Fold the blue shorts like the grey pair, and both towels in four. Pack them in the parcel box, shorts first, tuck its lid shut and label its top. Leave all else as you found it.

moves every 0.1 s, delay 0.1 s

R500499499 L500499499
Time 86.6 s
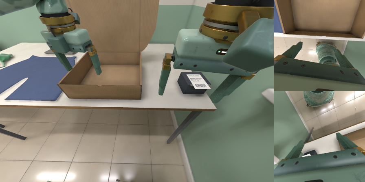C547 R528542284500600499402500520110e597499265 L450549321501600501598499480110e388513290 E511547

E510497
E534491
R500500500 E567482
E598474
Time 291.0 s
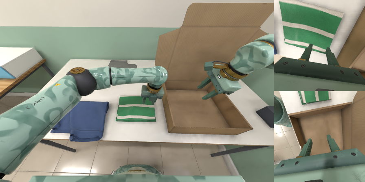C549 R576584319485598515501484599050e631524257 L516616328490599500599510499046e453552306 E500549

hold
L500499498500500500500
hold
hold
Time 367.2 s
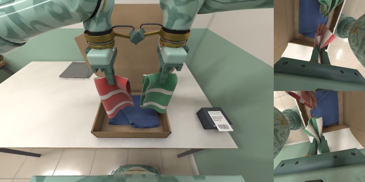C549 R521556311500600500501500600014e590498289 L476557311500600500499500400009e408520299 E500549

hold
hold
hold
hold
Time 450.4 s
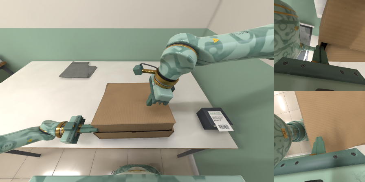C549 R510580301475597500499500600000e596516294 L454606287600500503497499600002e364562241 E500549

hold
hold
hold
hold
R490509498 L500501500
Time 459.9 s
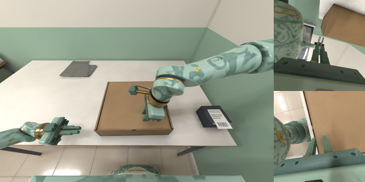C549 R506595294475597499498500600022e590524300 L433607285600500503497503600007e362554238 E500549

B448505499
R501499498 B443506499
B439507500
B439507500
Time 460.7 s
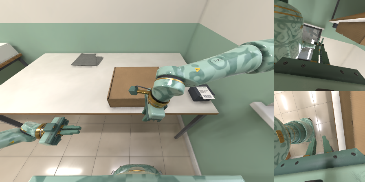C549 R507595294475597500498500600022e591524302 L433606286600500503497503600007e362555240 E500549

B480502500
hold
hold
hold
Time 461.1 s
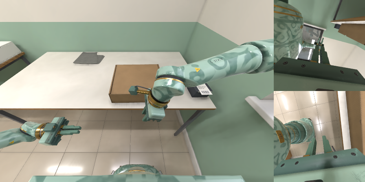C549 R507595294475597500498500600022e591524299 L433607286600500503497503600007e362554238 E500549

hold
hold
hold
hold
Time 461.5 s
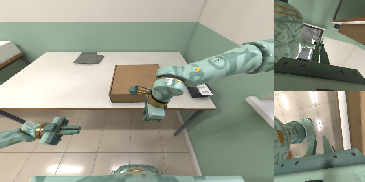C549 R507595294475597500498500600022e591524299 L433607286600500503497503600007e362554237 E500549

hold
R499500500500499501500
R498501500499498504500
R496502501498497508500e513508496
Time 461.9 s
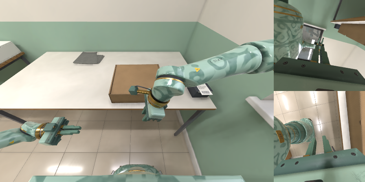C549 R506595294474597499497500600022e591524299 L433607286600500503497503600007e362554237 E500549

R494503503497496512500e517513494
R494504506497495516500e521518491
R494504510499495520500e525522488
R496503514501497523500e530524483
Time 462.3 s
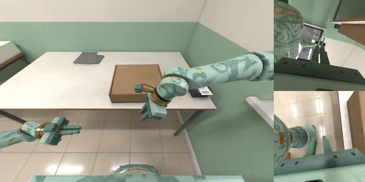C549 R504597297455589493491503600022e598530296 L433607286600500503497503600007e362555237 E500549

R500502519504499525500e533526478
R507502526509502526500e534526473
R516504532513506525500e534527468
R527505538517510523500e534525463
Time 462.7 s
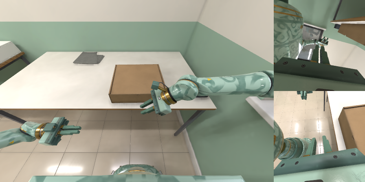C549 R505598306426567501492490599022e611540287 L433606285600500503497503600007e362554237 E500549

R541508541522515519500e533521458
R556511541525520513500e531516454
R572514539527523506500e527512452
R585516532528525499500
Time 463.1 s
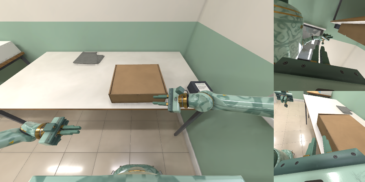C549 R525602324417541539521459589022e625549270 L433606286600500503497503600007e362554237 E500549

R595517524528526491500
R601516512526526484500
R602513501523526479500
R598508492520524476500
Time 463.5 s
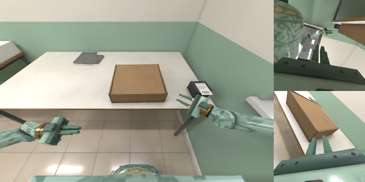C549 R566609333446528579538424553022e634550249 L433606286600500503497503600007e362554237 E500549

R591504485516522475500
R580500480513519475500
R568497478510515477500
R553495480507512480500
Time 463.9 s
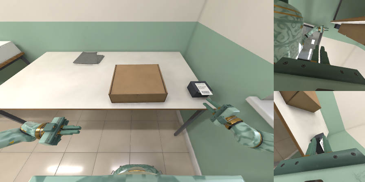C549 R604611326482521596517404524022e637544233 L433606286600500503497503600007e362554237 E500549

R538495484504509485500
R524496490503506490500
R511498495
hold
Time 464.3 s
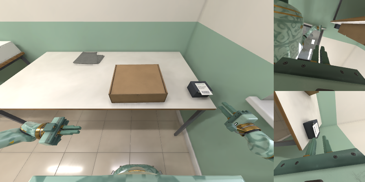C549 R619609320497517599499401517022e637540227 L433606286600500503497503600007e362554237 E500549

hold
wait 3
R499499500
hold
hold
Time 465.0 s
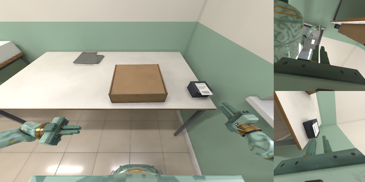C549 R619609320498517599500401517022e637540227 L433606286600500503497503600007e362554237 E500549

R500501501
R501506509502500500500
R501512517505500500500
R502514521506500500500
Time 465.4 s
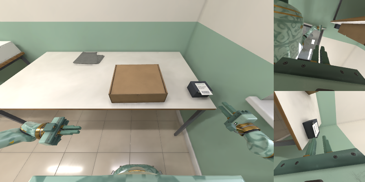C549 R619610322498516599500401516022e637542229 L433606286600500503497503600007e362554237 E500549

R502514521505500500500
R501513520505501500500
R501514521506501500500
R502514521506500500500
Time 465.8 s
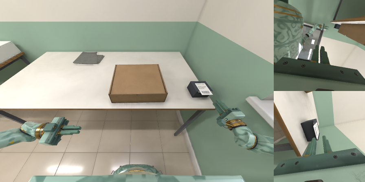C549 R619616331498507600500400507022e635551240 L433606286600500503497503600007e362554237 E500549

R502513519505500500500
R501508511
hold
hold
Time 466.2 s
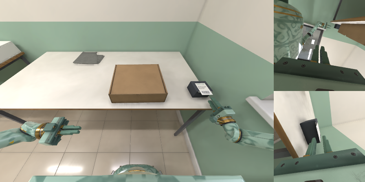C549 R620621338498500600500400500022e632559248 L433606285600500503497503600007e362554237 E500549

hold
hold
R500501507
R501502514500501500497
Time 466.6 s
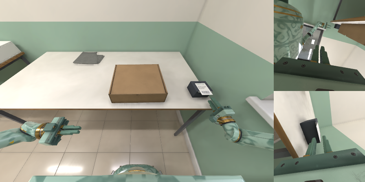C549 R620621338498500600500400500022e632559248 L433606286600500503497503600007e362554237 E500549

R501502517
R501501515
R500500514
R500500513
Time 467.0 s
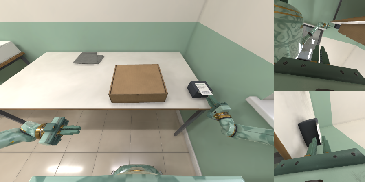C549 R620622346499500600500400500019e630561252 L433606286600500503497503600007e362554237 E500549

R500500513
R500499512500501500497
R500499509
R500500506500500500500e497499507
